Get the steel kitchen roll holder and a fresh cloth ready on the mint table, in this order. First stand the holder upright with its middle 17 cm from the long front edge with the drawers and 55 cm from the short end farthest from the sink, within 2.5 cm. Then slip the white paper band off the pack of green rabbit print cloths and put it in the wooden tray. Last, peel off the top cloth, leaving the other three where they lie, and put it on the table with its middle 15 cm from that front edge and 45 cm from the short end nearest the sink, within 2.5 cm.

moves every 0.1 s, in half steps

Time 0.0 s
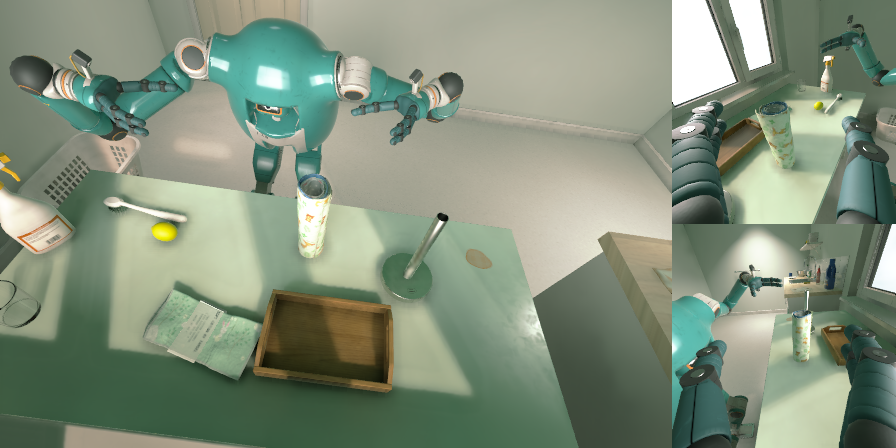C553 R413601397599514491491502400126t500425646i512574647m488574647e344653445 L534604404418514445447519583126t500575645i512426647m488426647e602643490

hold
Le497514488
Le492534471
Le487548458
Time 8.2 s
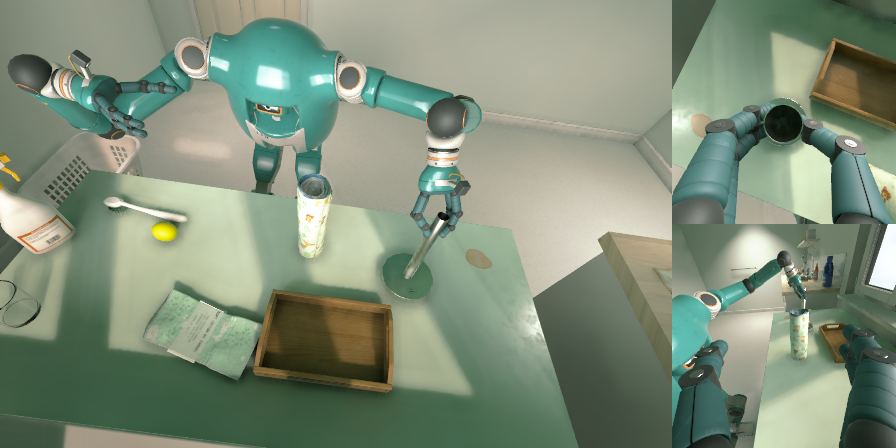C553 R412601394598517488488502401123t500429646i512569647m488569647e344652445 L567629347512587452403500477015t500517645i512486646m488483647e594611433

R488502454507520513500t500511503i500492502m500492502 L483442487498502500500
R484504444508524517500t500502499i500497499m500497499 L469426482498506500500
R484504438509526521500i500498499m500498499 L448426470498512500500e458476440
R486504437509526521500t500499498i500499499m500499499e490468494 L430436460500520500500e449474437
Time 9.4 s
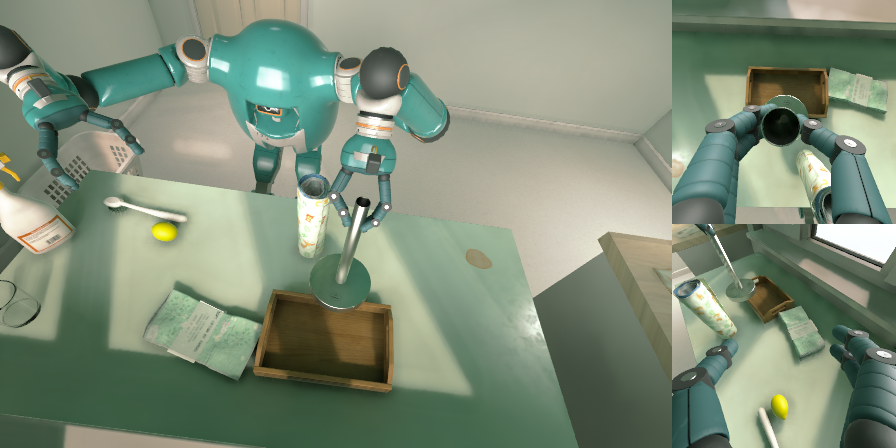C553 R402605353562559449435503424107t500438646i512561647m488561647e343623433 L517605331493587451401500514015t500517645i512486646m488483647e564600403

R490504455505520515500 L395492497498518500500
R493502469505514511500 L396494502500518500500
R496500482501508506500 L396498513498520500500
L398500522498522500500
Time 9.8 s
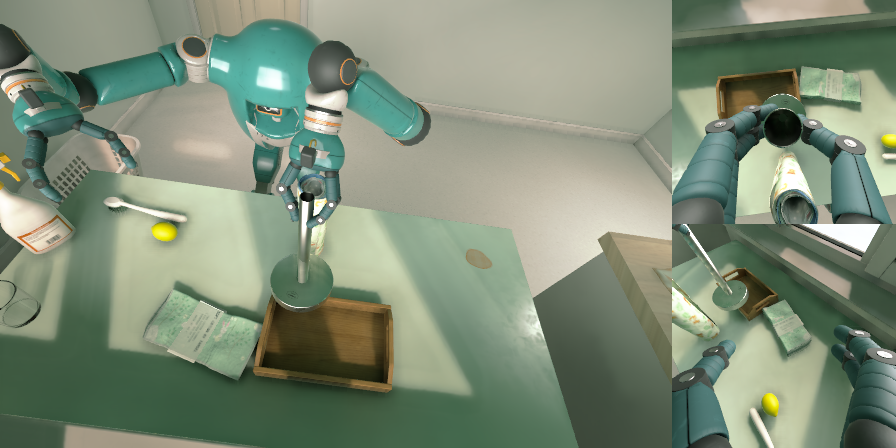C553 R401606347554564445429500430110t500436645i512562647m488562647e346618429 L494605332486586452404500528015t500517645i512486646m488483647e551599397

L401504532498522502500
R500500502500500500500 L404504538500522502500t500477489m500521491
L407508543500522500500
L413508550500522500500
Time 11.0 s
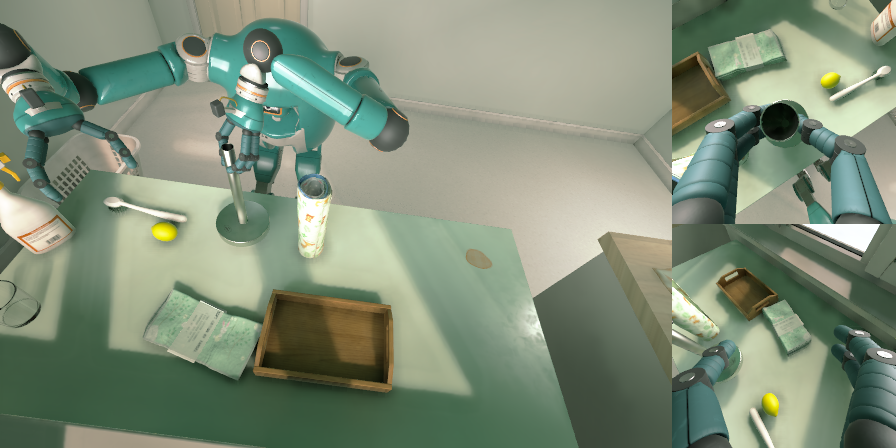C553 R401606347554564445429500430110t500436645i512562647m488562647e346618429 L453619377467586462425500566015t500517645i512486646m488483647e539601393

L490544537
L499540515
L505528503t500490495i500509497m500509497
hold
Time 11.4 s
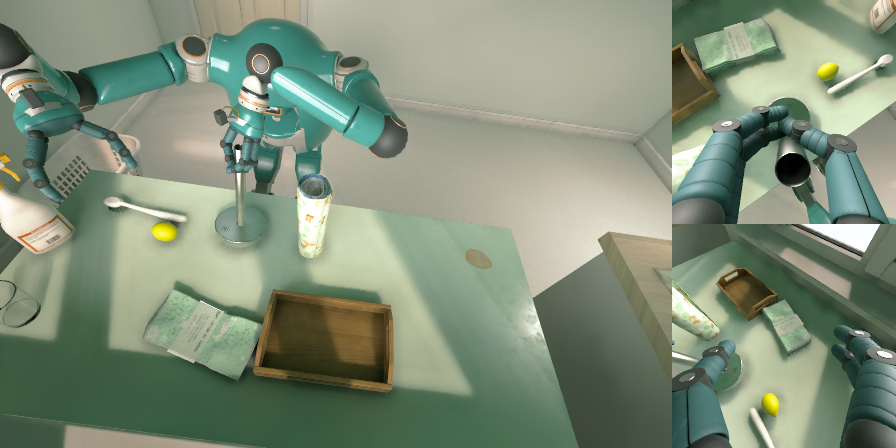C553 R401606347554564445429500430110t500436645i512562647m488562647e346618429 L452626380467586462425500567000t500502639i512497642m488496642e539605393

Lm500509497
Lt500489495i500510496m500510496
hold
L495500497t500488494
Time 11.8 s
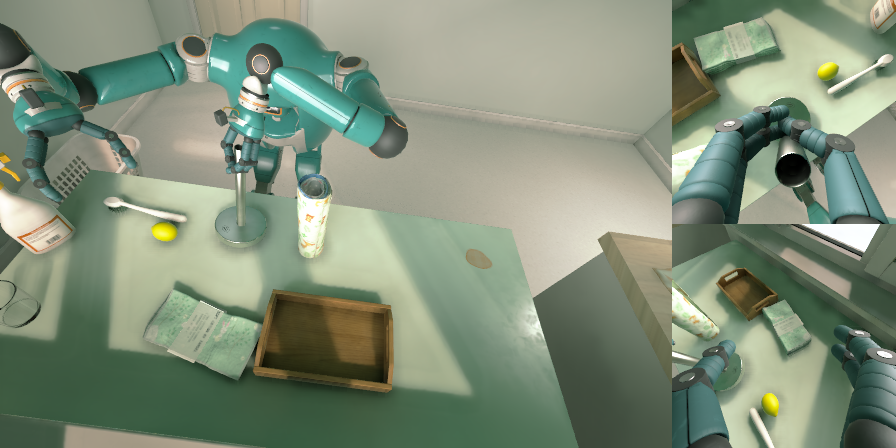C553 R401606347554564445429500430110t500436645i512562647m488562647e346618429 L452626380467587463425500567000t500502641i512497643m488497643e539605393

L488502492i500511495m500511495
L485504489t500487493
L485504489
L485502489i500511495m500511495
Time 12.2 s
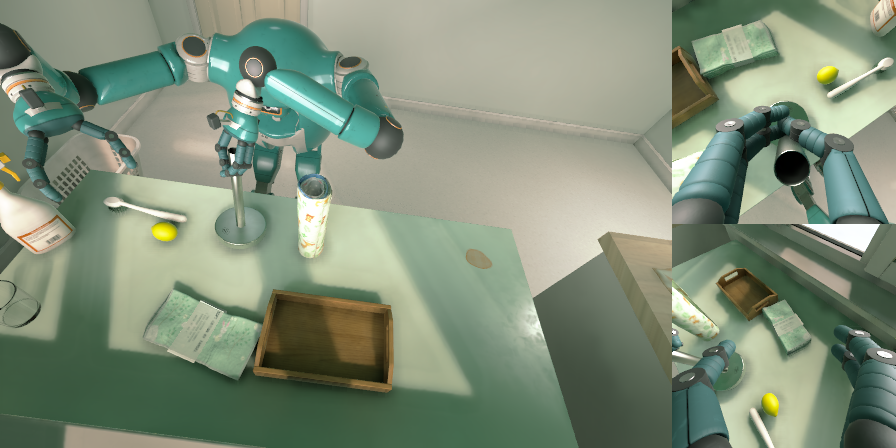C553 R401606347554564445428500430110t500436645i512562647m488562647e346618429 L449627378467587463425500567000t500502641i512498643m488497643e537606392

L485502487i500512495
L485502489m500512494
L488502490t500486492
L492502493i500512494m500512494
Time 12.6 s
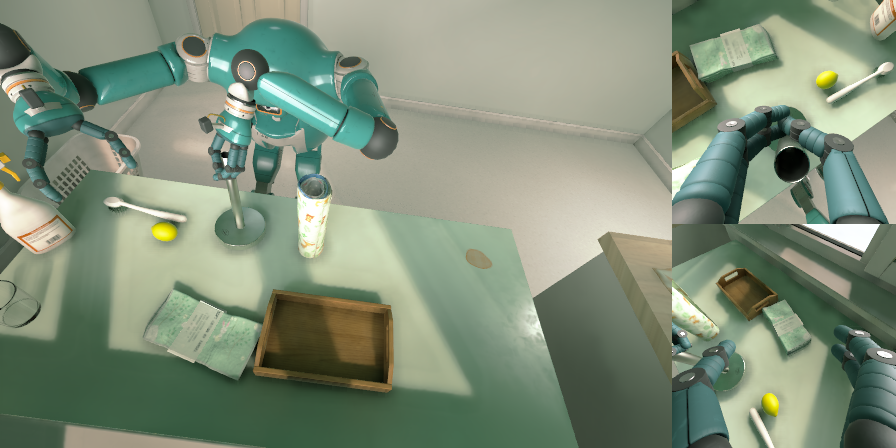C553 R401606347554564445429500430110t500436645i512562647m488562647e346618429 L446627375467587463425500567000t500502641i512498644m488498644e534606392

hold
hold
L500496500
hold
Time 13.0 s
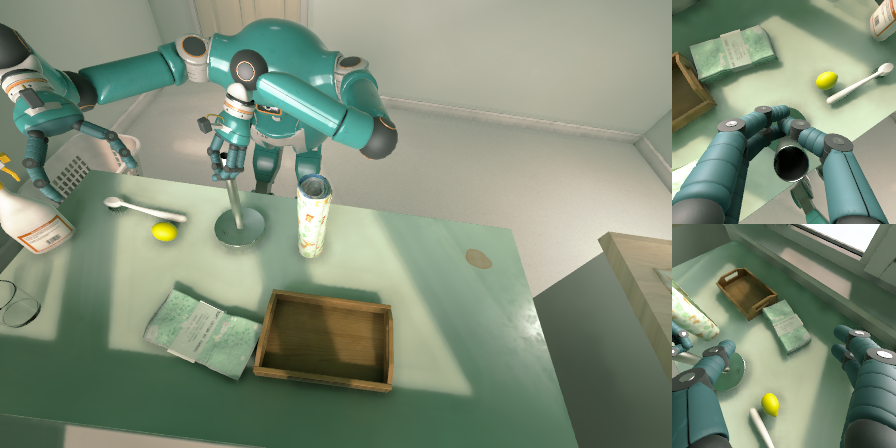C553 R401606347554564445429500430110t500436645i512562647m488562647e346618429 L445627375467587463425500567000t500502641i512498644m488498644e533606392

hold
L502500502
hold
L500504500t500490494i500508496m500508496
Lt500507501i500493501m500493501
Lt500520503i500481502m500477503
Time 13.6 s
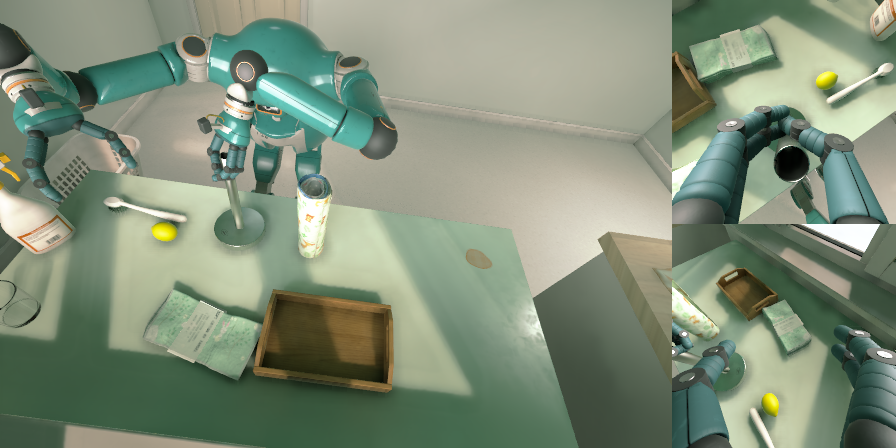C553 R401606347554564445429500430110t500436645i512562647m488562647e346618429 L445627375467587463425500567000t500503642i512497644m488497644e533606392

Lt500525504i500476503
Lt500527503i500477502m500478502
Li500486501m500488500
Lt500507500
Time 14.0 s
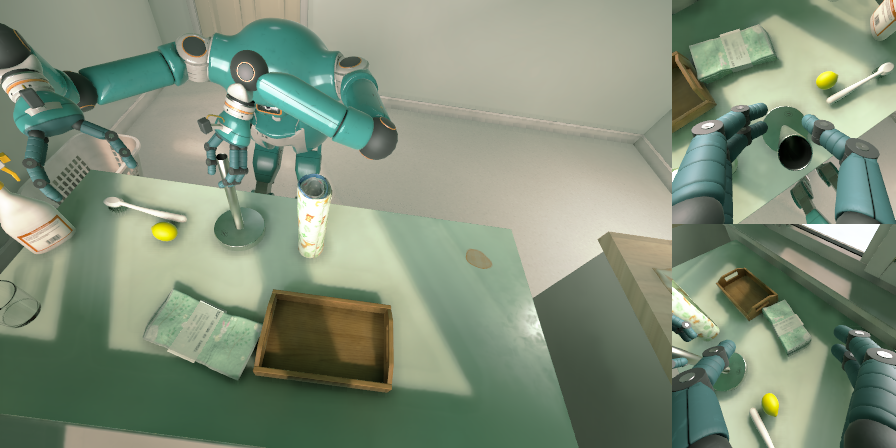C553 R401606347554564445429500430110t500436645i512562647m488562647e346618429 L445628375467587463425500567038t500529645i512474647m488474647e533606392

Lt500500501
Lt500498500
hold
L500500502
L501502504
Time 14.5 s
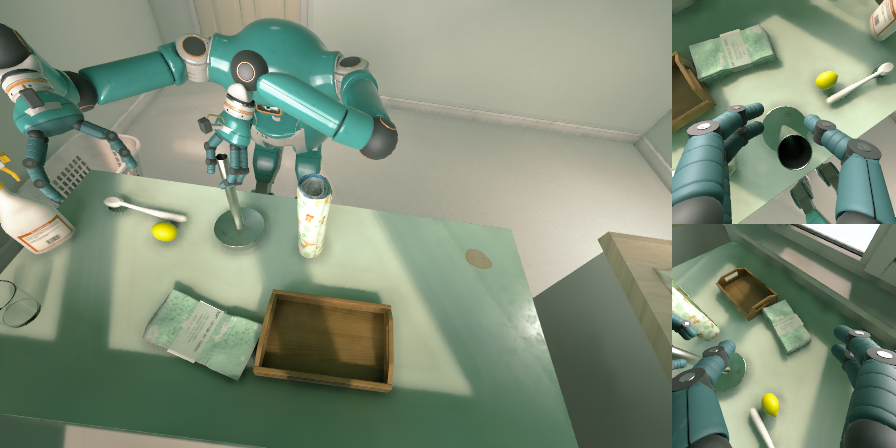C553 R401606347554564445429500430110t500436645i512562647m488562647e346618429 L445628375467587463425500567044t500531645i512470647m488470646e533606392

L503504505
L504506509
L503506514
L503506516
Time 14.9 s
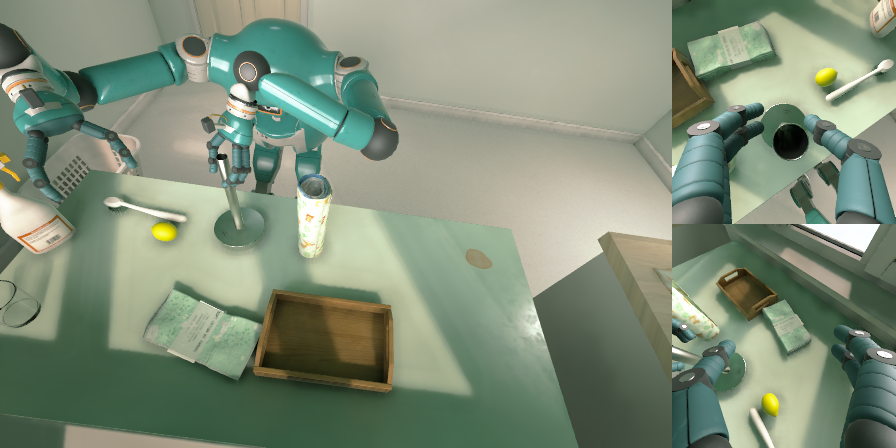C553 R401606347554564445429500430110t500436645i512562647m488562647e346618429 L446629377467586462425500567044t500531645i512470647m488470646e534607392

L505506515
L505506515
L505504513
L502504510
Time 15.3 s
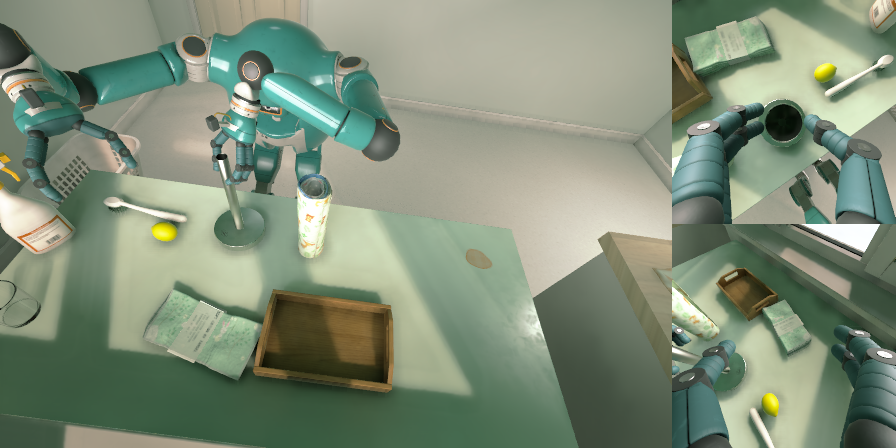C553 R401606347554564445429500430110t500436645i512562647m488562647e346618429 L447630380467586462425500567044t500531645i512470647m488470646e535607392

L501502506
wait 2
Lt500499500i500501500
Lt500495500i500505500m500505500
hold
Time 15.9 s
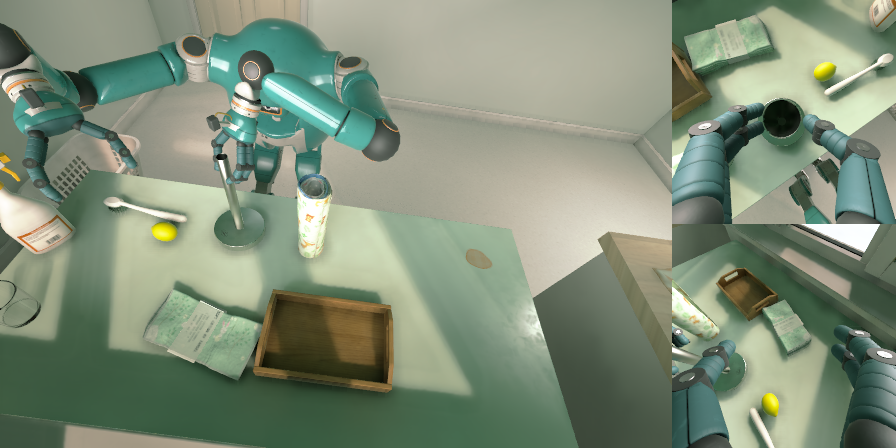C553 R401606347554564445429500430110t500436645i512562647m488562647e346618429 L447630381467587463425500567040t500529645i512472647m488472646e535607392

Lt500495500i500505500
Lt500495500i500505500m500505500
Lt500495500i500505500m500504500
Lt500495500i500505500m500504500
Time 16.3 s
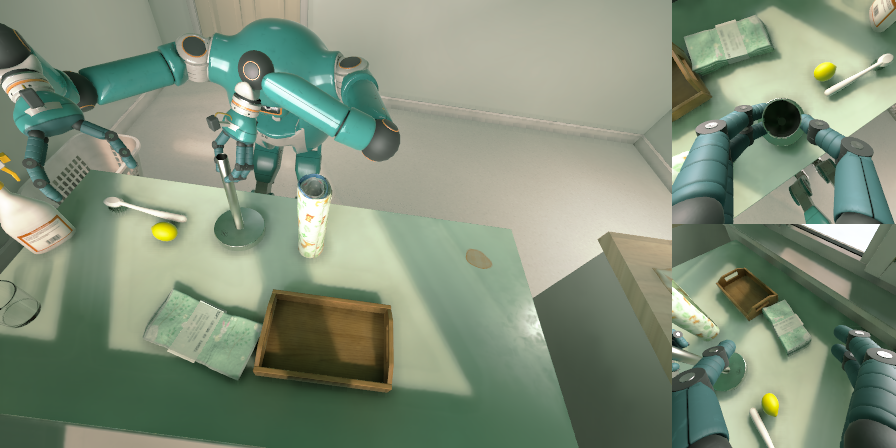C553 R401606347554564445429500430110t500436645i512562647m488562647e346618429 L447630381467587463425500567028t500523645i512478647m488477646e535607392

Lt500495500i500505500m500504500
Lt500495500i500505500m500504500
Lt500495500i500506500m500504500
Lt500495500i500501499m500504500
Lt500501500i500500499m500505500
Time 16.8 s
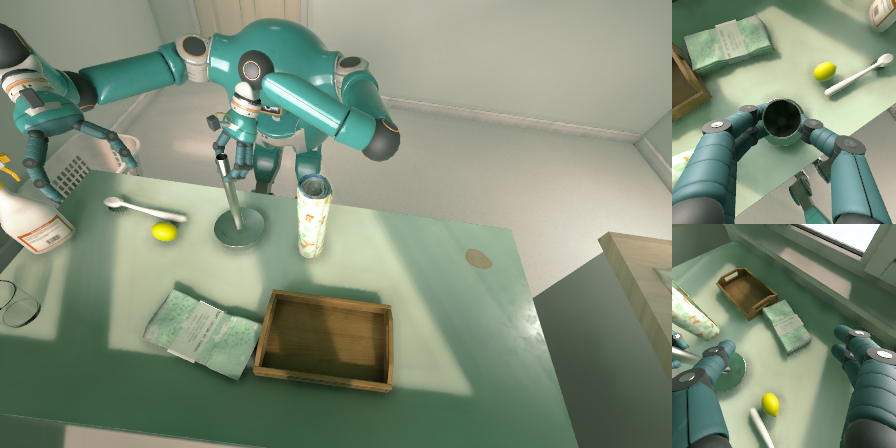C553 R401606347554564445429500430110t500436645i512562647m488562647e346618429 L447630381467587463425500567020t500518646i512481647m488481647e535607392

Lt500494498i500507498m500504499
Lt500485493i500515495m500510496
Lt500482492i500516495m500512495
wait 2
L502492500m500511496
L503486495
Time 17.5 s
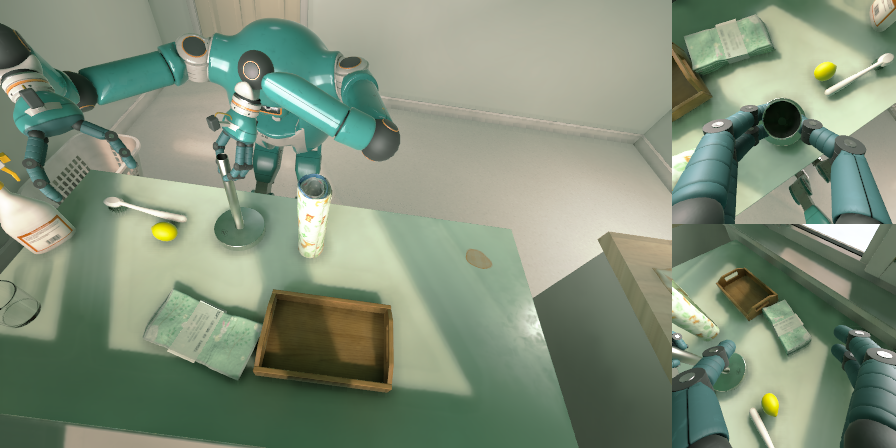C553 R401606347554564445429500430110t500436645i512562647m488562647e346618429 L447630381467587463425500567016t500516645i512483647m488483646e535607392

L508486488t500482492i500515494m500512495
L511490485t500480491i500517493m500514495
L510494488t500478489i500519492m500516494
L508500492t500477488i500520491m500517493
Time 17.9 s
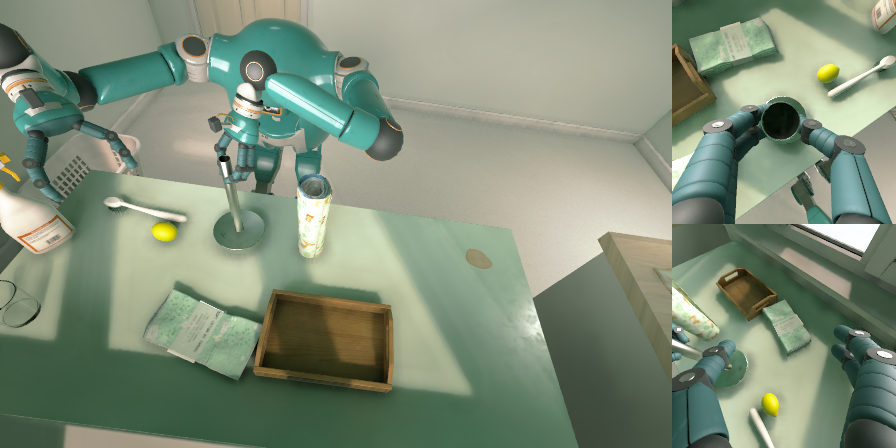C553 R401606347554564445429500430110t500436645i512562647m488562647e346618429 L449629378467587463425500567016t500516645i512483647m488483646e537607392

L505502497
L502500500t500477489i500520492
hold
hold
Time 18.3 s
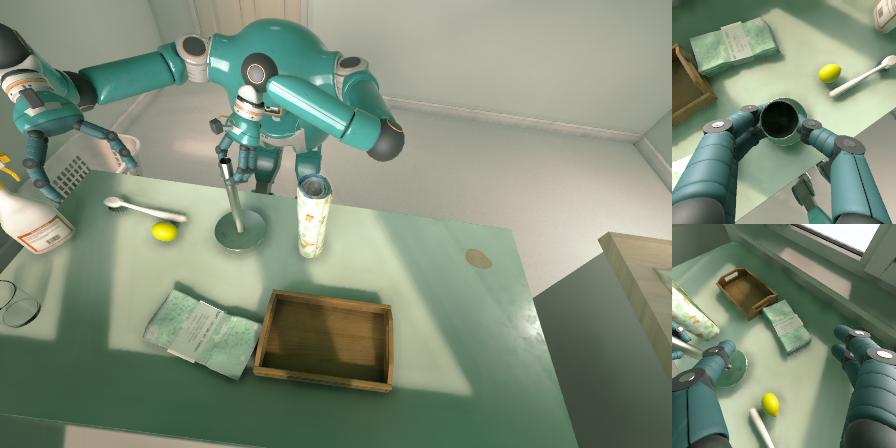C553 R401606347554564445429500430110t500436645i512562647m488562647e346618429 L450629377467587463425500567016t500516645i512483647m488483646e538608392

L500498502
L500504502
L500508500
L500496502
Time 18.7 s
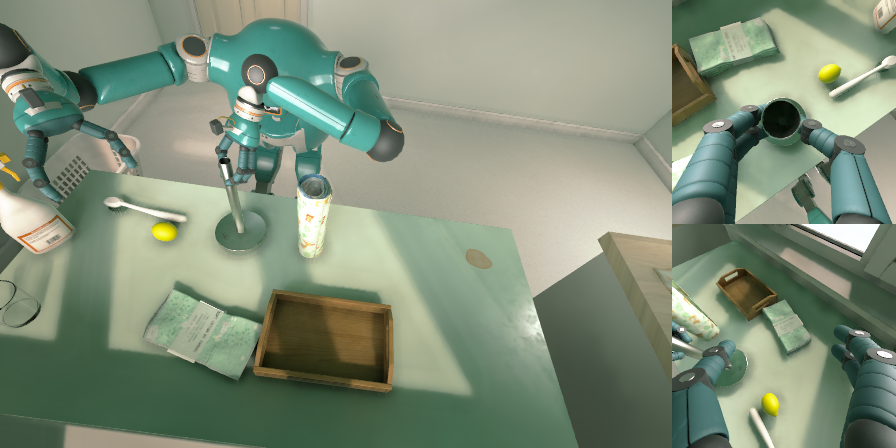C553 R401606347554564445429500430110t500436645i512562647m488562647e346618429 L449630377467586462425500567015t500516645i512483647m488483646e538608392

hold
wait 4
L500498500t500481491i500518493m500514495
L500504500t500492497i500508498m500506498
L500506500t500501500i500499500m500499500
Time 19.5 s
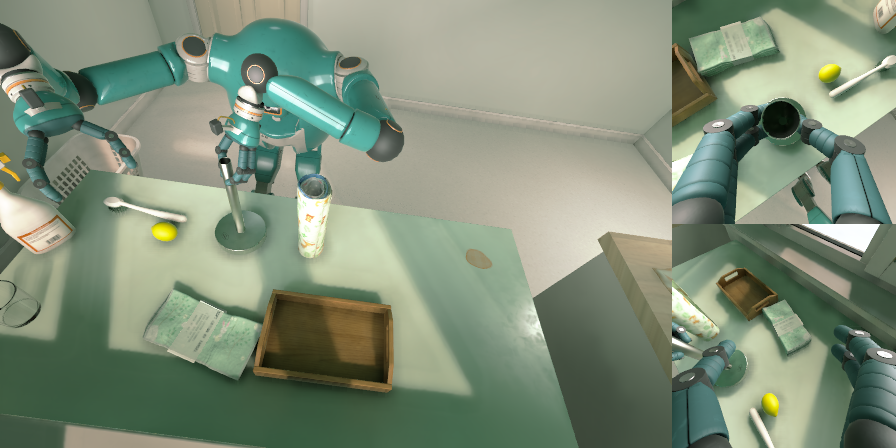C553 R401606347554564445429500430110t500436645i512562647m488562647e346618429 L449630377467586462425500567016t500516645i512483647m488483646e538608392

Lt500502500i500498500m500498500
Lt500502500i500497500m500497500
L504498501t500502500i500496500m500496500
L513478512t500510500i500489500m500489501
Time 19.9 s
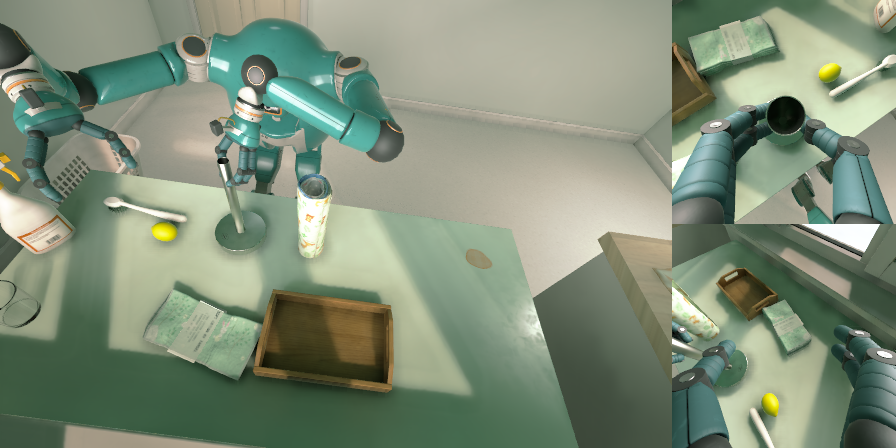C553 R401606347554564445429500430110t500436645i512562647m488562647e346618429 L449630378467587463425500567022t500520646i512481647m488481646e538608392

L524454523t500519499i500484499m500483500
L529430530t500516499m500487500
Re500498500 L532414524t500508500m500492500e522438516
L542416497498502502500e542438524
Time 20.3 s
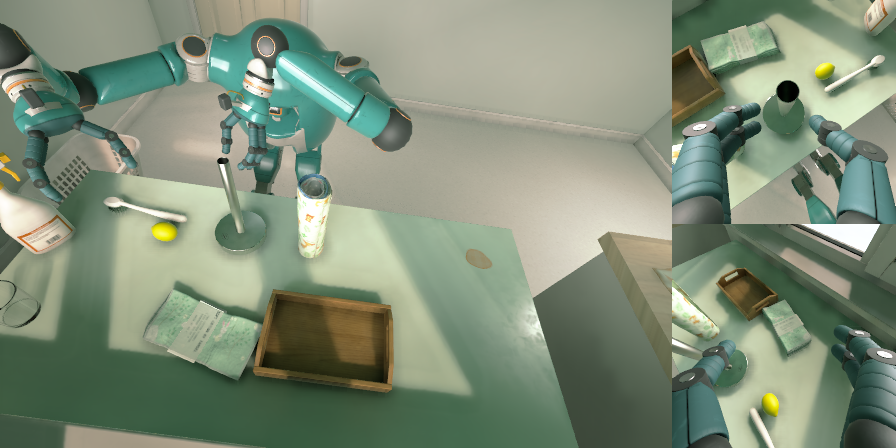C553 R401606347554564445429500430110t500436645i512562647m488562647e346618429 L455619382466586462426500567053t500537645i512466647m488467646e541599394

L554430466497504505500i500499500e557464524
L562456437497508505500
L564478420495508507500m500499500
L565498414493506508500
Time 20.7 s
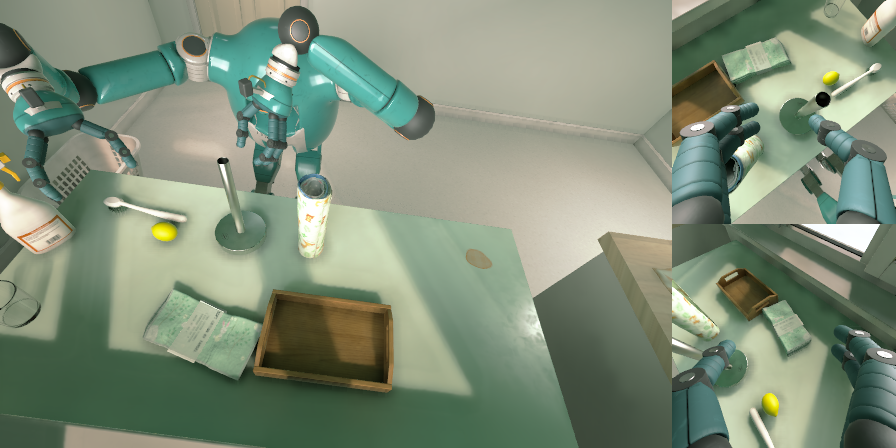C553 R401606347554564445429500430110t500436645i512562647m488562647e346618430 L468606371461584462429499570055t500537646i512465646m488465646e554596399

L567502414490506508500
L567506414490506508500
L565506414490504510500
L563506414490504510500
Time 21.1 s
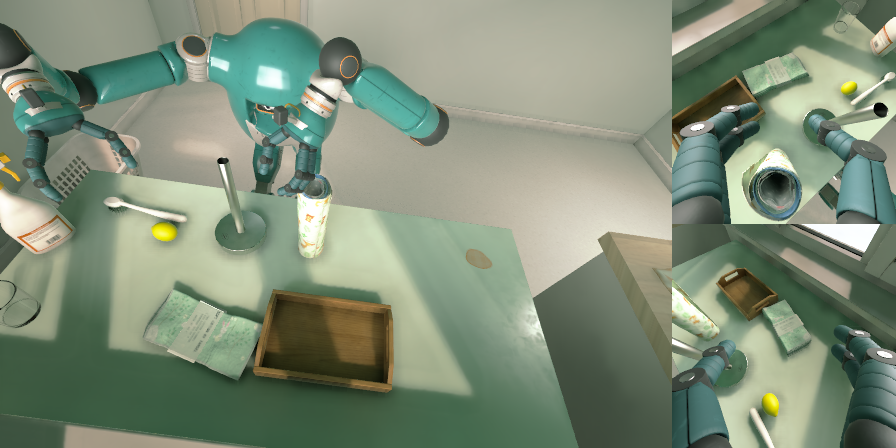C553 R401606347554564445429500430110t500436645i512562647m488562647e346618430 L481606354455579459432499573055t500537646i512465646m488465646e565603403

L563508414490506510500
L563506414490508510500
L558506418490506510500
L547506432492504508500
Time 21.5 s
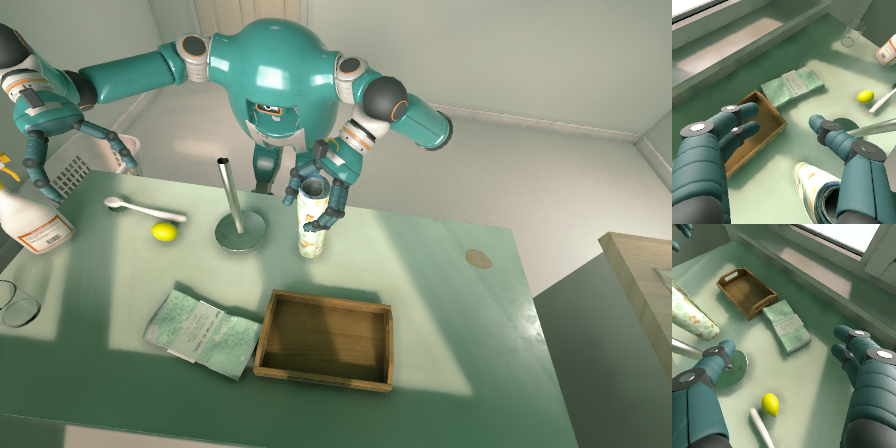C553 R401606347554564445429500430110t500436645i512562647m488562647e346618430 L495608336446572456435499576055t500537646i512465646m488465646e569608406

L532506452493504506500
L517502474
hold
hold
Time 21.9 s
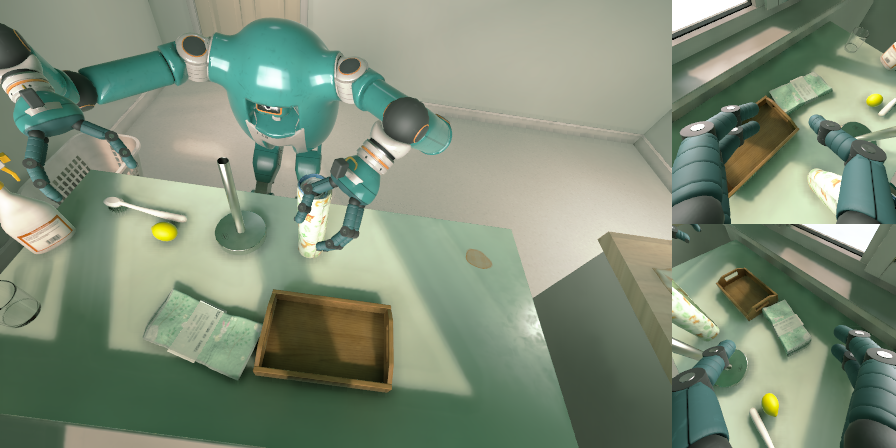C553 R401606347554564445429500430110t500436645i512562647m488562647e346618430 L501608327443568454437499578055t500537646i512465646m488465646e569610405

hold
hold
R500510500e503516495 L500510500e502508500
R500526498e506534490 L500526498e501526496
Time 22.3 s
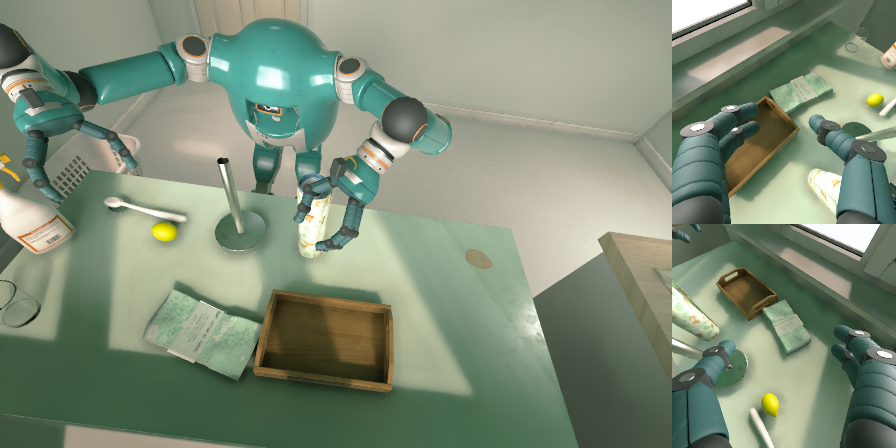C553 R401606347554564445429500430110t500436645i512562647m488562647e346619429 L501609327443568454437500578055t500537646i512465646m488465646e569610405

R500542498502500500500e504548489 L500542498e501540496
R500548498e502554491 L500548498e503546495
R502550500e501554494 L500550500e503548497
R500538500e501542494 L500536500500500500500e503538497
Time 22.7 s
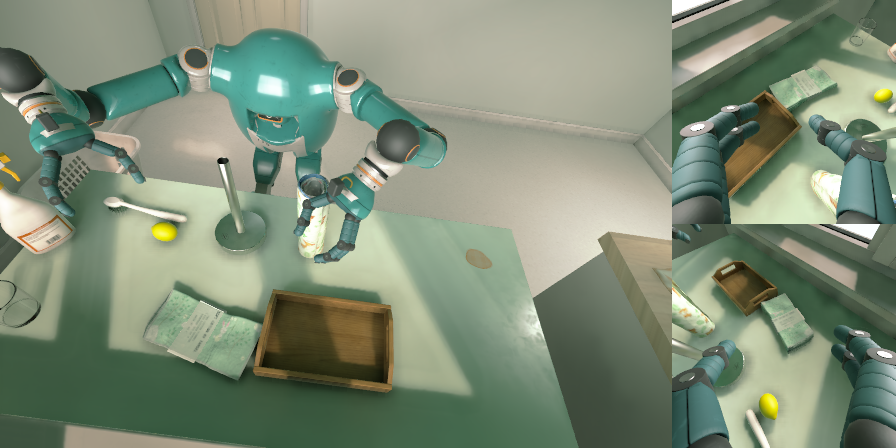C553 R401617347554565446429501430110t500436645i512562647m488562647e346631428 L501620326443568454437499578055t500537646i512465646m488465646e570620404

R500532500e501538494 L500532500e501534496
R500532500e501538494 L500532500e501536496
R500536500e501540494 L500536500e503538497
R500534500e501538494 L500534500e503536495
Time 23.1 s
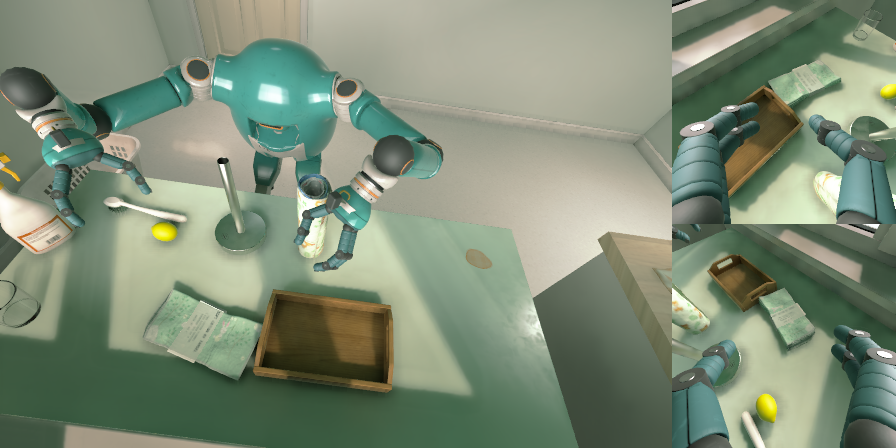C553 R401625347554565446428501430110t500436645i512562647m488562647e346639426 L501627326443568454437499577055t500537646i512465646m488465646e571628404

R500532500e501538494 L500532500e503536495
R500534500e499540494 L500534500e503538495
R500538500e498544492 L500538502e503542495
R500536502e500546490 L500536502e503544493
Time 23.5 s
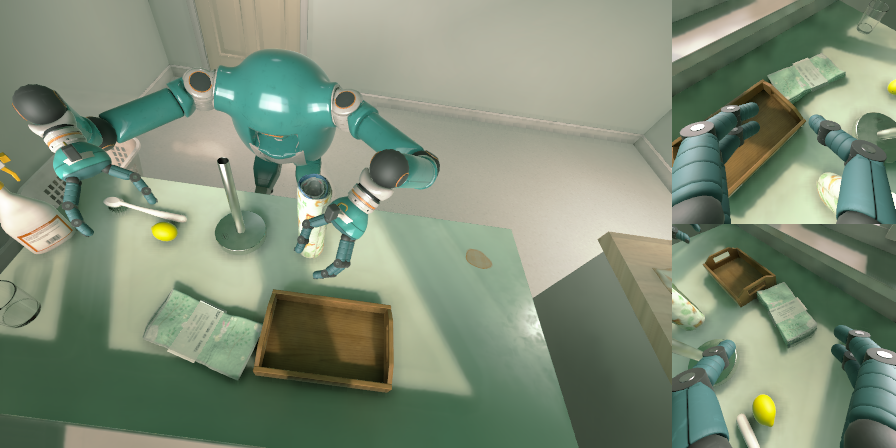C553 R401633347554564446428501430110t500436645i512562647m488562647e346648425 L501635326443568454437499578055t500537646i512465646m488465646e571637403

R500526502e501540487 L500526502e500538492
R500510502498500500500e502522491 Le499522496
hold
hold
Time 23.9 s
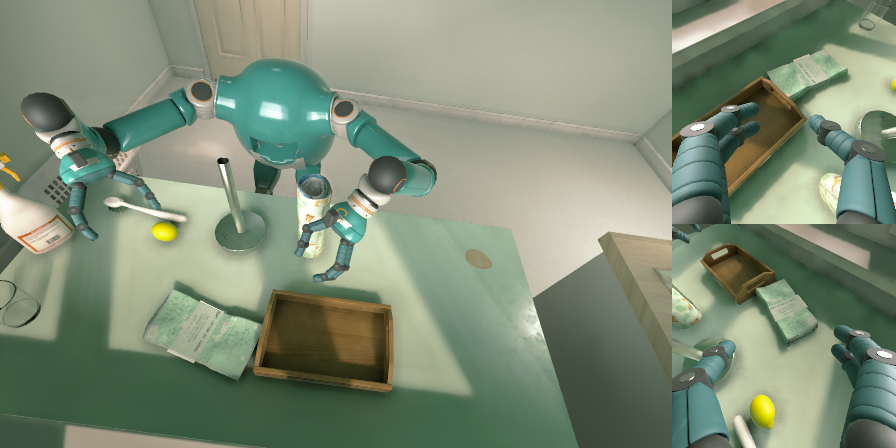C553 R401635347554564445428500430110t500436645i512562647m488562647e347653423 L501638327443568454437500578055t500537646i512465646m488465646e571642402

L500504500500500500500
hold
R500502500 E500696
hold
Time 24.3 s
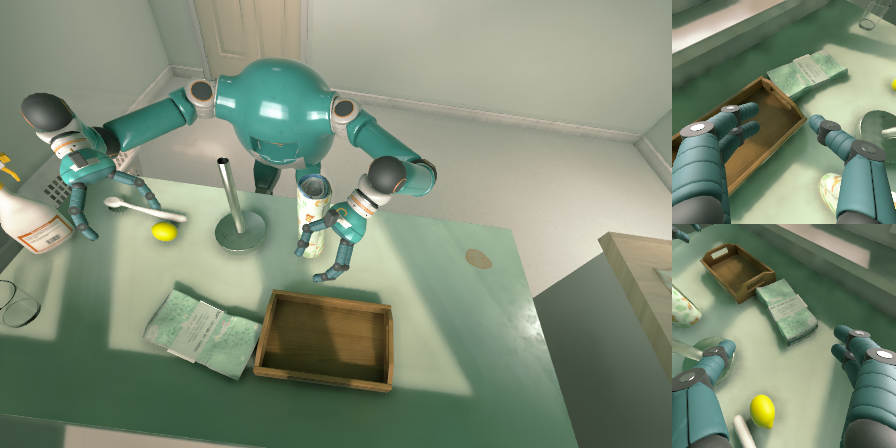C553 R401636347554564445428500430110t500436645i512562647m488562647e347654423 L501638327443568454437500578055t500537646i512465646m488465646e571642402

hold
hold
hold
hold
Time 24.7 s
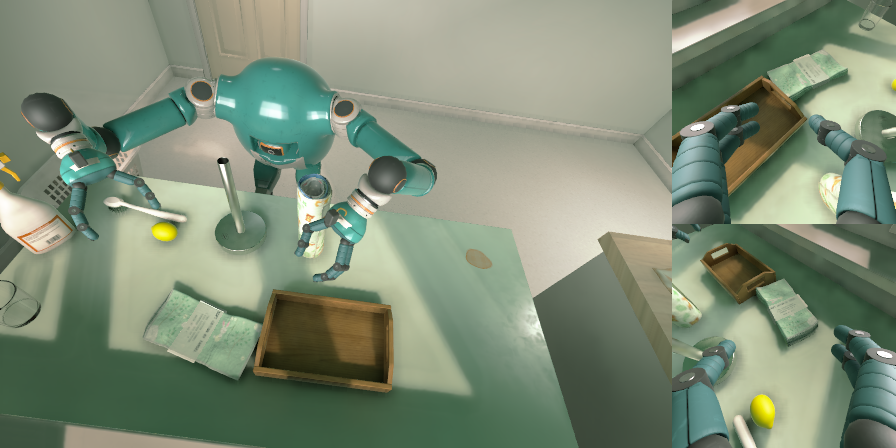C553 R401636347554564445428500430110t500436645i512562647m488562647e347654423 L501638327443568454437500578055t500537646i512465646m488465646e571642402

hold
Le505494505
Le513476512
Le516466515
